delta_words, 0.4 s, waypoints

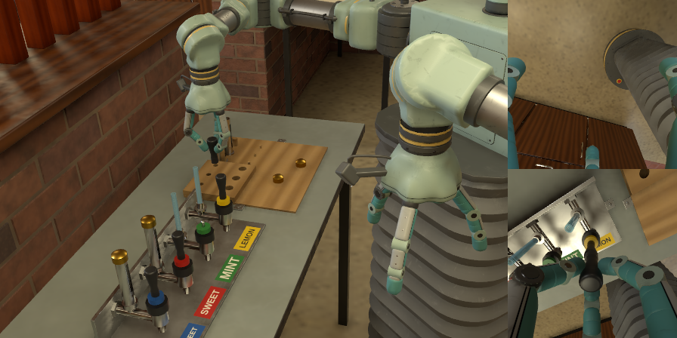R -129 613 1155, 0 100 0, 98 -1 20, 17, tips 0 -17 146, 13 8 146, -14 8 146. L 178 495 621, 0 100 0, -50 0 87, 142, tips 0 82 147, 71 -41 147, -71 -41 147. Base. Camera 849, -3 51 86, 100 6 0

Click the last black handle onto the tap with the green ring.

R left 23 down 39 near 98 tipaway 0 close 15t500505498i493496496m506497497 L right 0 tipaway 0 B500500500
